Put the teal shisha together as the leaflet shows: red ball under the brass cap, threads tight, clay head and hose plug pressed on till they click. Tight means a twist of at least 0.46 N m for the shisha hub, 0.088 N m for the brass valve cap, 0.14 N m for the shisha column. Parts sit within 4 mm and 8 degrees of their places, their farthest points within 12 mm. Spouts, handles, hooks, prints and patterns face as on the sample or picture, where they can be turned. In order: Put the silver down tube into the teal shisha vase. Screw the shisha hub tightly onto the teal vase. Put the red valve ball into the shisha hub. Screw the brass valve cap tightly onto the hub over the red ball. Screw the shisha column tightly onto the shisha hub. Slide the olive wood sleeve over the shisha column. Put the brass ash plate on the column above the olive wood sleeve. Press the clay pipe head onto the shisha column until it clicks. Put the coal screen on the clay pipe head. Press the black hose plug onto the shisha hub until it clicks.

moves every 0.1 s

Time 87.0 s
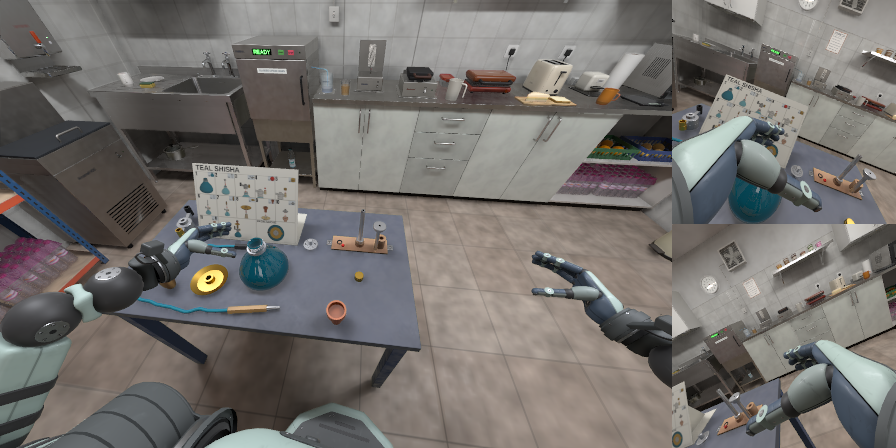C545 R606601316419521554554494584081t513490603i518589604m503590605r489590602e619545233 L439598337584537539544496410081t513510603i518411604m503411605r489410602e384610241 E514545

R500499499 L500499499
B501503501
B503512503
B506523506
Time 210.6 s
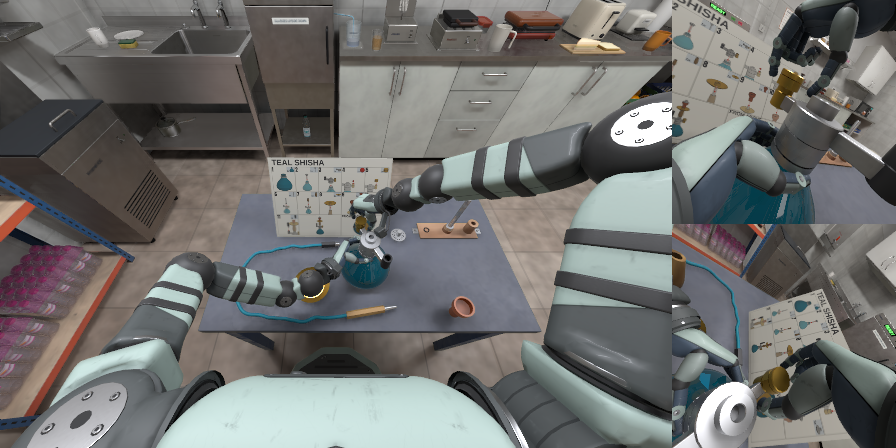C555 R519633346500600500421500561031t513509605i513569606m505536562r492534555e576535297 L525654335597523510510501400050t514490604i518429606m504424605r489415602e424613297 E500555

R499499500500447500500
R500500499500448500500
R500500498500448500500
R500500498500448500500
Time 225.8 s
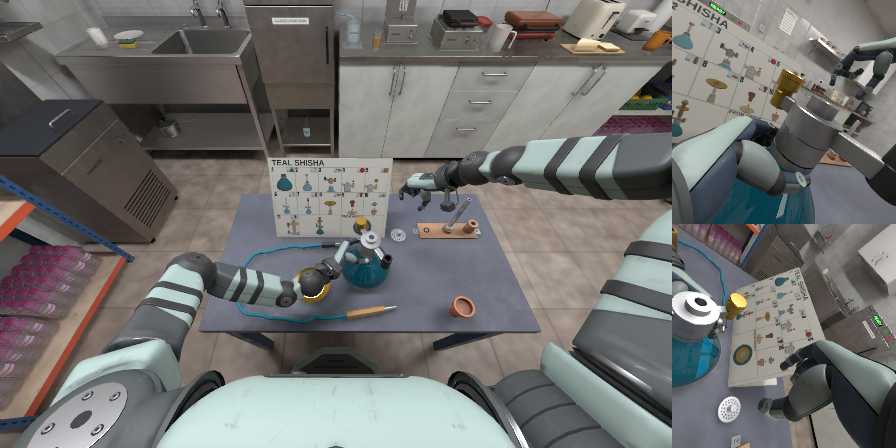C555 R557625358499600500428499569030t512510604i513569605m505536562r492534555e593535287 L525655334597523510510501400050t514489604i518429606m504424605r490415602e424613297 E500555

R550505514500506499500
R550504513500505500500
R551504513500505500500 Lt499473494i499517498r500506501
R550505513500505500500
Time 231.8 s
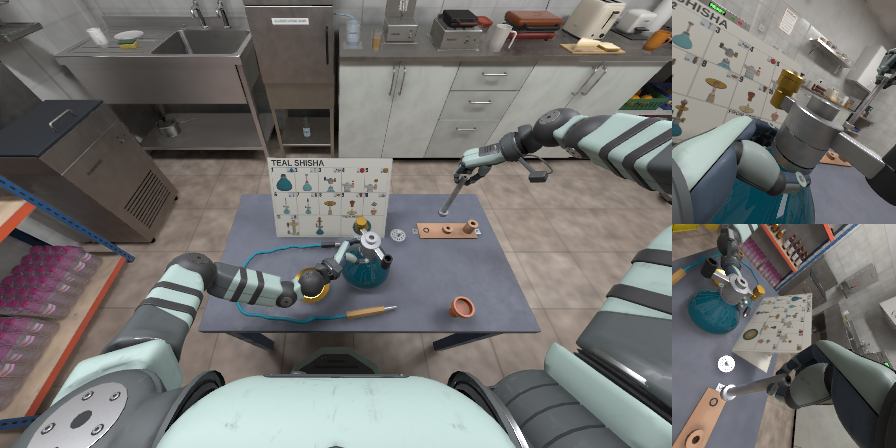C555 R585608362505599509405502530003t513529604i513552605m506537553r492536547e597537284 L525655334597523509509501400050t514489604i518430606m504424605r490415602e424613296 E500555

R477484489502481498500
R478485489502482498500
R478487489502482498500
R479487489502482498500
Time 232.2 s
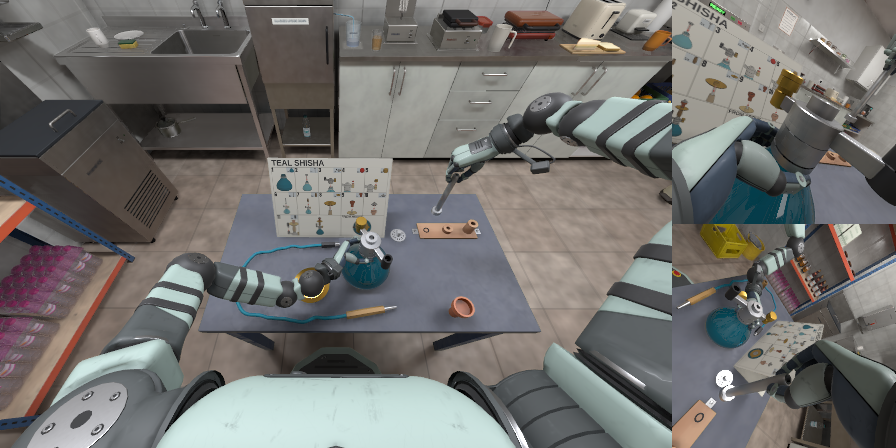C555 R576602358505599513400505502003t513529604i513552605m506537553r492536547e593532284 L525655334597523509509501400050t514490604i518430606m504424605r490415602e424613296 E500555

R479487489502482498500
R479488489502481498500
R480489490502481498500
R481490491502482498500
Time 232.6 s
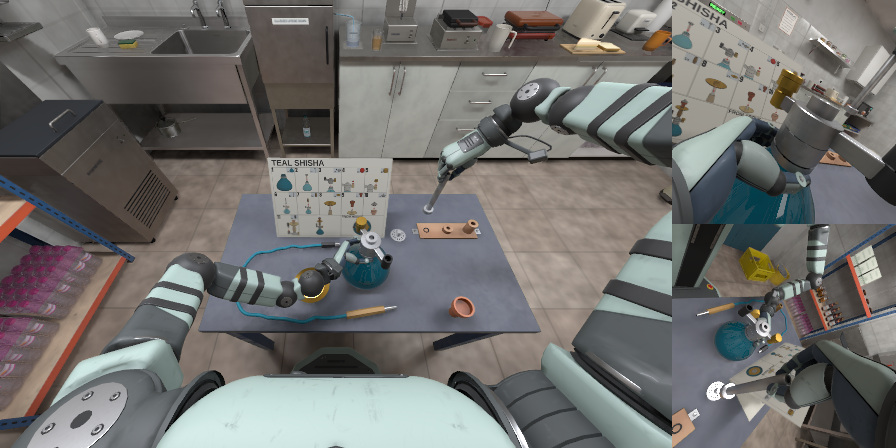C555 R568598354504598517404508475003t513529604i513552605m506537553r492536547e588529285 L525655334597523509509501400050t514490604i518430606m504424605r490415602e424613296 E500555

R481490490502482498500
R482491490501483498500
R488494494500489499500
hold
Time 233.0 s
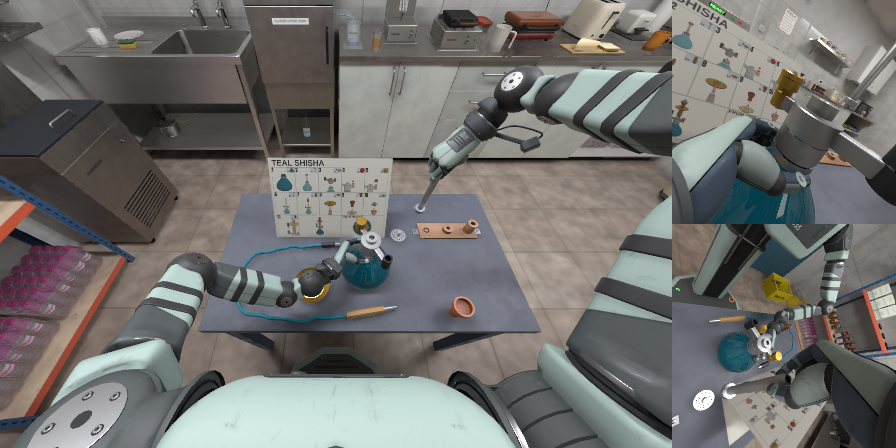C555 R561594351502598520412511453003t513529604i513552605m506537553r492536547e583527286 L525655334597522509509501400050t514489604i518430606m504424605r490415602e424613296 E500555

hold
R500499498
R498498497501499500500
R492495495501492499500 Lt497473494m500509499r499506501
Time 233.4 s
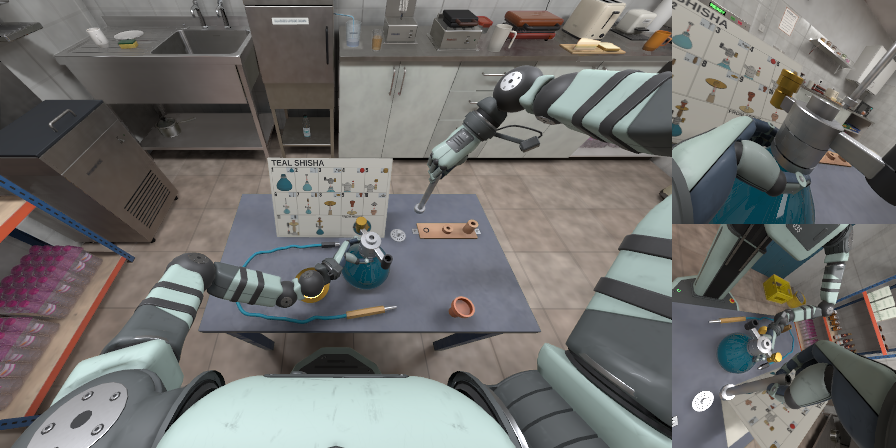C555 R561594350501598520413511452003t513529604i513552605m506537553r492536547e583526286 L525655334597523509509501400050t514490604i518430606m504424605r490415602e424613296 E500555

R485493492501485498500
R482492491501482498500
R482491491501482498500
R483492491501481498500
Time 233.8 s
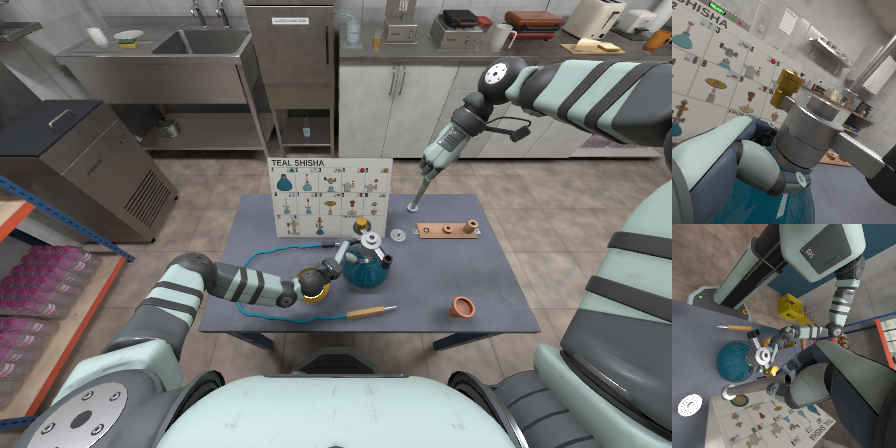C555 R554591348499598521427514433003t513529604i513552605m506537553r492536547e578525287 L525655334597522509509501400050t514490604i518430606m504424605r490415602e424613296 E500555

R483492491501481498500
R484492491501481498500
R484492491501482498500
R484493492500482498500
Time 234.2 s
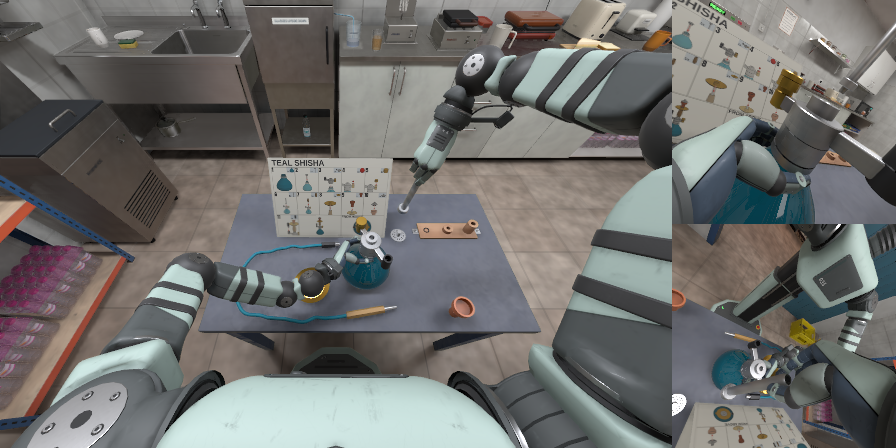C555 R547588344496597522450517415003t513529604i513552605m506537553r492536547e572523288 L525655334597522509509501400050t514490604i518430606m504424605r490415602e424613296 E500555

R485494492499482497500
R485494492499481497500
R486494492500481498500
R486494492499482498500
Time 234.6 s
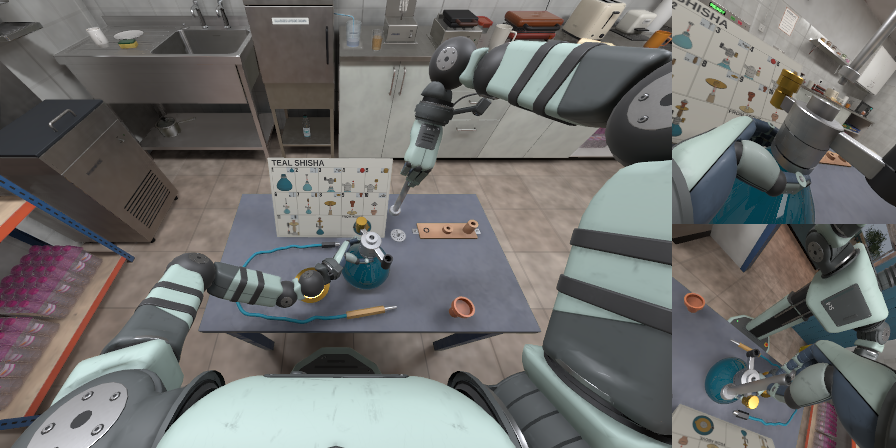C555 R541586341494598519477518404003t513529604i513552605m506537553r492536547e566523290 L525655334597522509509501400050t514490605i518430606m504424605r490415602e424613296 E500555

R486494492499482497500
R487495493499482497500
R487496493498481497500
R488497493498482497500
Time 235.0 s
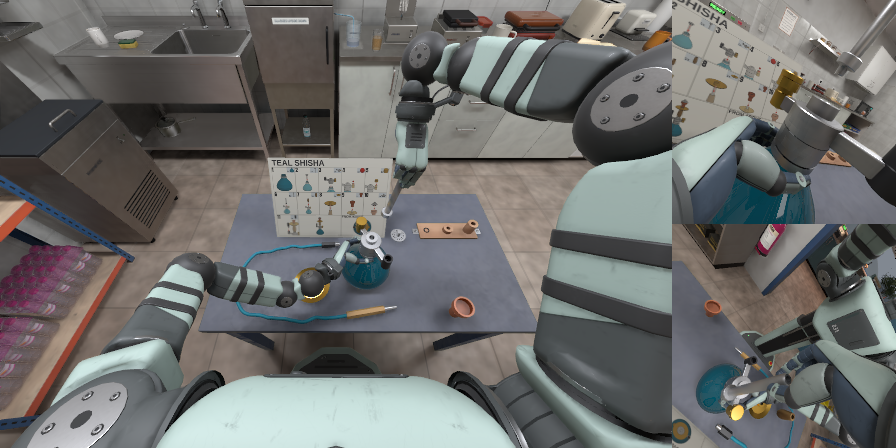C555 R535584339493599515505516401003t513529604i513552605m506537553r492536547e560524291 L525655334597522509509501400050t514490605i518430606m504424605r490415602e424613296 E500555

R488498494498482497500
R489499494497482497500e483504504
R489500494497482497500e483505504
R490500494497482497500e484506504
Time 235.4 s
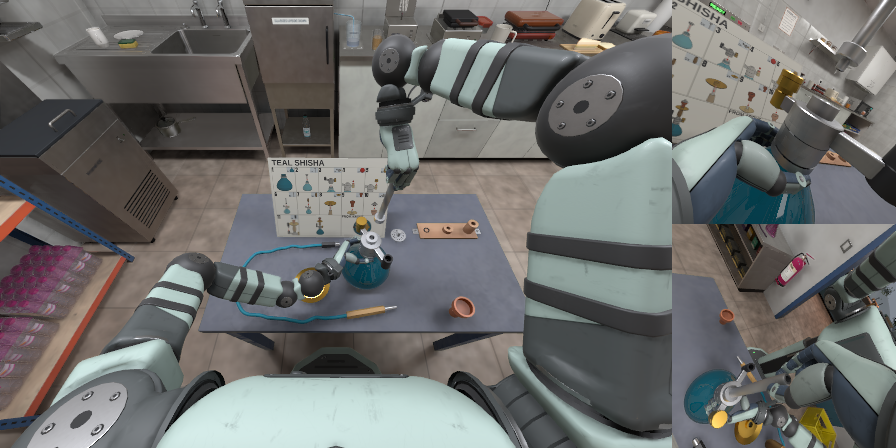C555 R530584337495599510532511406003t513529604i513552605m506537553r492536547e553524292 L525655334597522509509501400050t514490605i518430606m504424605r490415602e424613296 E500555

R491502494496482497500e481505503
R491503495496482496500e478504501
R491504495497483496500
R492509495498487497500
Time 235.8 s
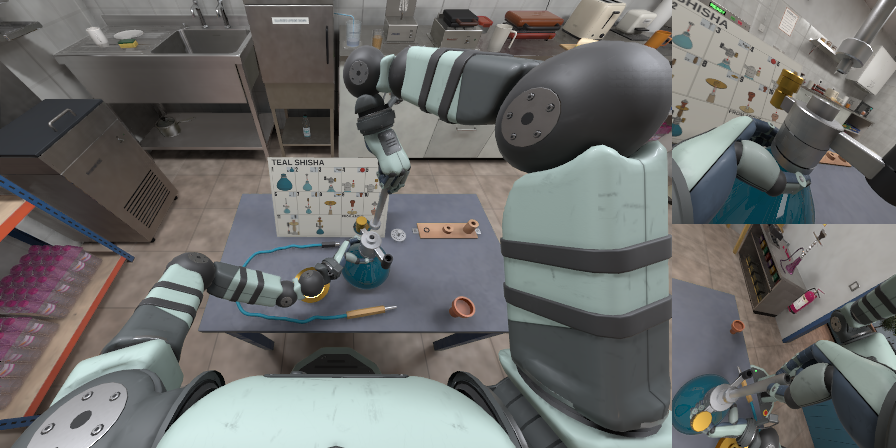C555 R527586335498600503557503418003t512529604i513552605m506537553r492536547e544525292 L525654334597522509509501400050t514490605i518430606m504424605r490415602e424613296 E500555

R495513496498491498500
R498509497499495499500
R500503498
hold
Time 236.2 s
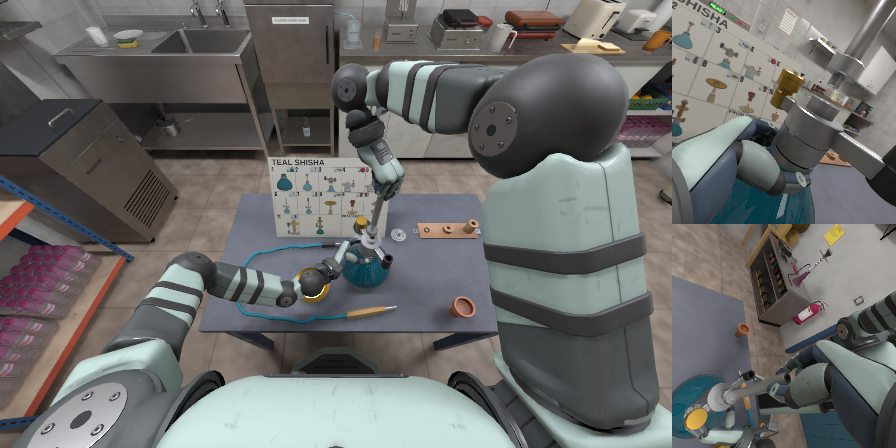C555 R525590334500600501564501423003t512529604i513552605m506537553r492536547e540527293 L525654334597522509509501400050t514490605i518430606m504424605r490415602e424613296 E500555

hold
hold
hold
R501499499
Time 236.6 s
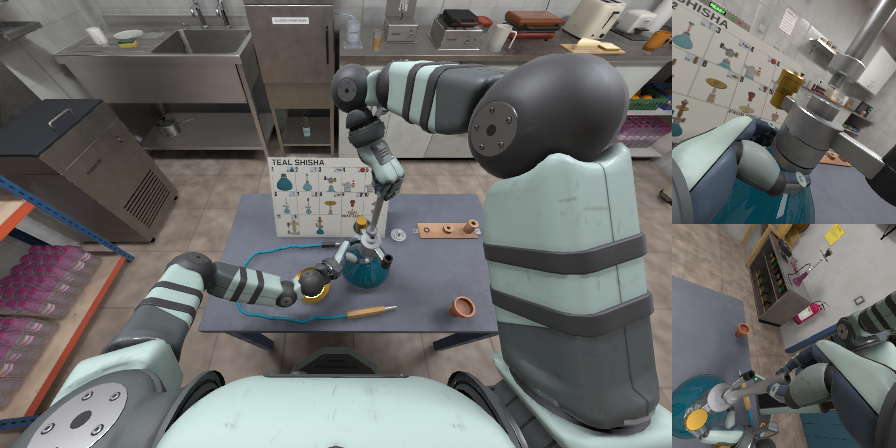C555 R525590334500600501564501423003t512529604i513552605m506537553r492536547e540527293 L525654334597522509509501400050t514490605i518430606m504424605r490415602e424613296 E500555

R502499499
hold
hold
hold
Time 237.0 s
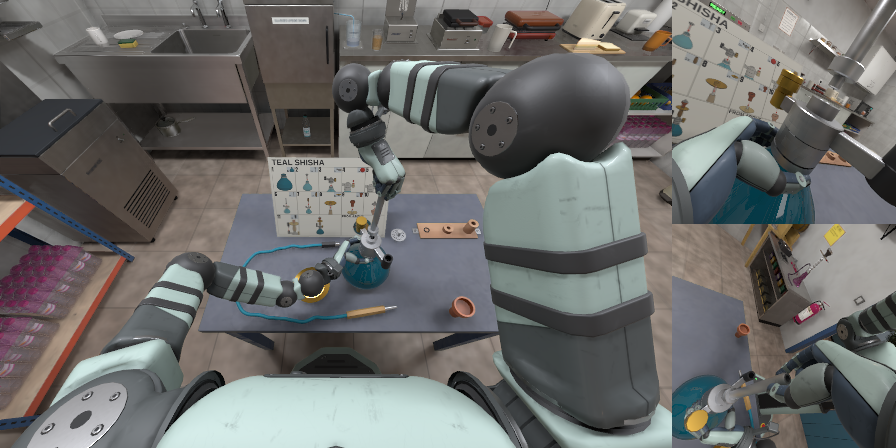C555 R526590334500600501564501423003t512529604i513552605m506537553r492536547e541527293 L525654334597522509509501400050t514490605i518430606m504424605r490415602e424613296 E500555

R501505499499500500500
R501509499498500500500
R501510499
R501509499499500500500
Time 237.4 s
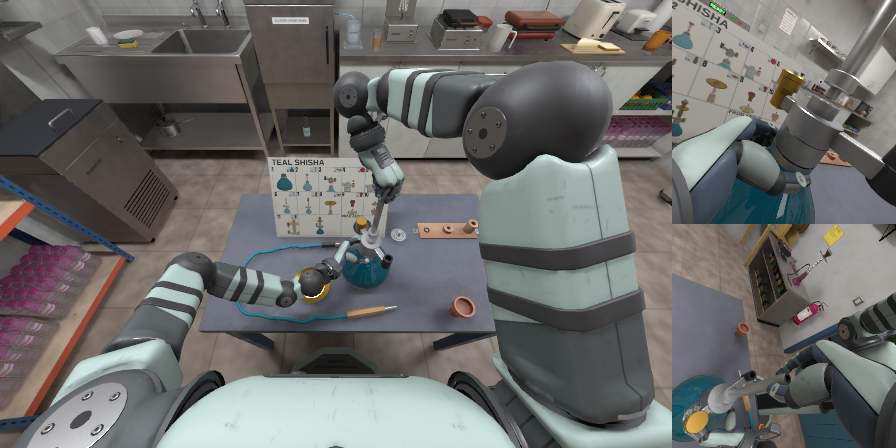C555 R526593334500600499564499423003t512529604i513552605m506537553r492536547e540529294 L525654334597522509509501400050t514490605i518430606m504424605r490415602e424613296 E500555

R500508499
R500506499500502500500
R501503498500511500500
R501501498500522500500
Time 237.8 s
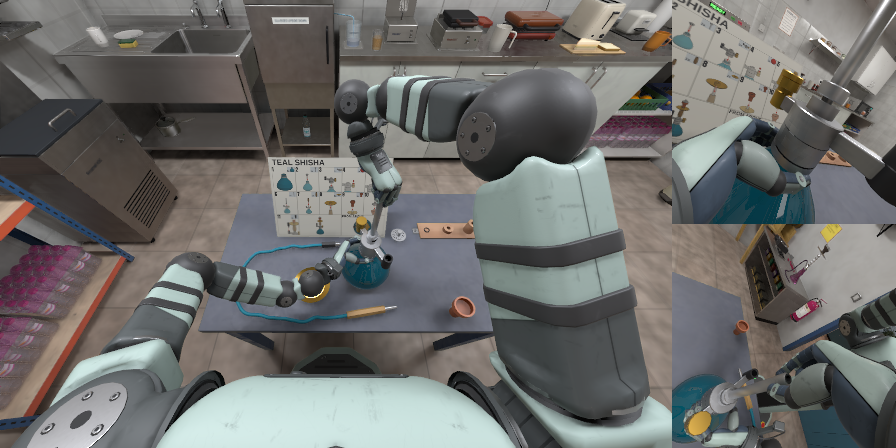C555 R526595334500600499558499419003t512529604i513552605m506537553r492536547e541530296 L525654334597522509509501400050t514490605i518430606m504424605r490415602e425613297 E500555

R502502498500535500500t504516494i503485495m500500499r500501500
R502501498501545500500
R502501498501550500500
R502501498500551500500
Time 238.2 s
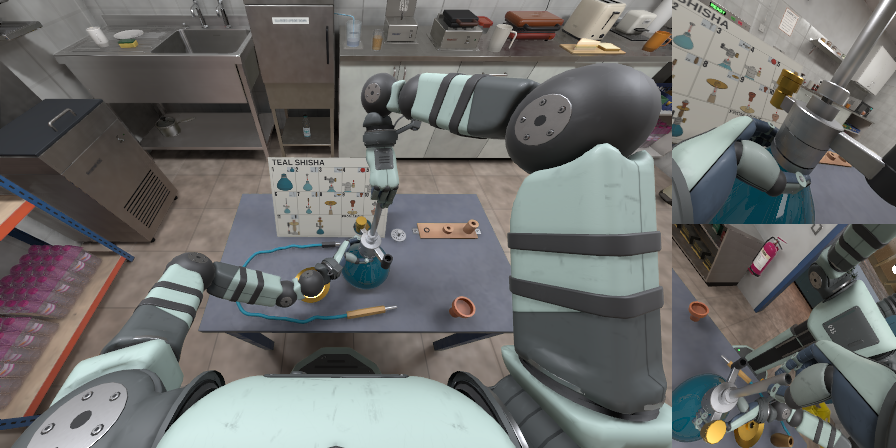C555 R526596334499600500500500400003t512529604i514552605m506537552r492536547e555530297 L525654334597522510510501400050t514490604i518430606m504424605r490415602e425613297 E500555

R502501497500552500500
R503501497500552500500
R502501497500551500500
R502501497500551500500
